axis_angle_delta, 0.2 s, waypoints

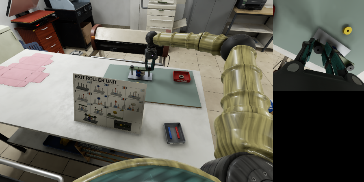R 858 -476 114, 0 0 -100, 27 96 0, 34. Base. Head -24 46. Camera 124 -35 720, 64 -28 -72, -41 -91 0

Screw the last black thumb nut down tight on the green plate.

position: 0.1 0.0 0.0; rotation: 0.00 0.00 1.00 15.0
base: 0.0 0.0 0.0
head: 0.1 0.0
